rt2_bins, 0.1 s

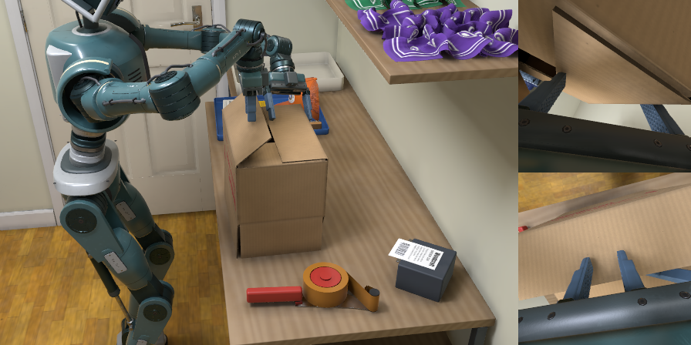R 421 -203 1150, 0 1 -100, -2 100 1, 36. L 539 -105 1085, 6 -73 -68, 93 29 -23, 105. Base. Camera 303 -1585 1828, 8 85 -53, 99 -11 -1

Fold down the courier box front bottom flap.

0 131 128 118 128 128 128 171 128 128 128 128 128 128 14 128 128 128
